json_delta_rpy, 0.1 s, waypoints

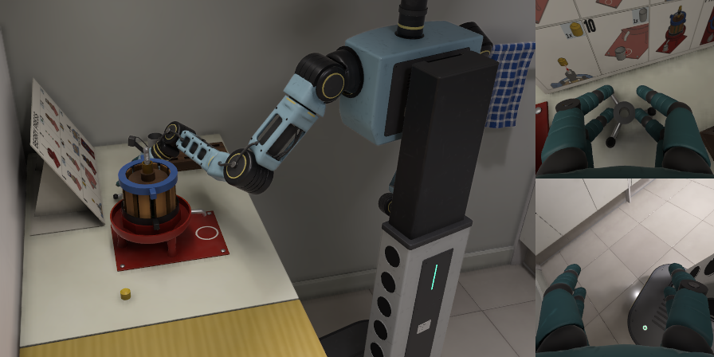R 44 -235 602, -51 -47 -72, -56 82 -13, 112, tips 19 -66 131, 19 66 131, -19 66 131, -19 -66 131. L 491 573 868, 40 58 -71, 82 -57 1, 29, tips 18 23 131, 19 -23 131, -19 -22 131, -19 21 131. Base. Camera -1047 1082 1857, 72 -46 -52, -52 -85 3

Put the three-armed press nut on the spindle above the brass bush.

{"right": {"position": {"x": -0.2, "y": -0.3, "z": -0.1}, "rotation": {"roll": 0.4, "pitch": -0.6, "yaw": -0.3}, "index": {"index_x": 0.0, "index_y": -0.1, "index_z": 0.0}, "ring": {"ring_x": 0.0, "ring_y": 0.1, "ring_z": 0.0}}, "left": {"position": {"x": -22.3, "y": 2.7, "z": 69.4}, "rotation": {"roll": 0.1, "pitch": 0.0, "yaw": -0.1}, "thumb": {"thumb_x": 0.0, "thumb_y": 0.2, "thumb_z": 0.0}, "index": {"index_x": 0.0, "index_y": 0.1, "index_z": 0.1}, "middle": {"middle_x": 0.0, "middle_y": 17.3, "middle_z": -5.9}, "ring": {"ring_x": 0.0, "ring_y": -16.6, "ring_z": -5.5}}, "base": {"forward": -0.2, "left": 0.1, "turn_left": 0.0}}
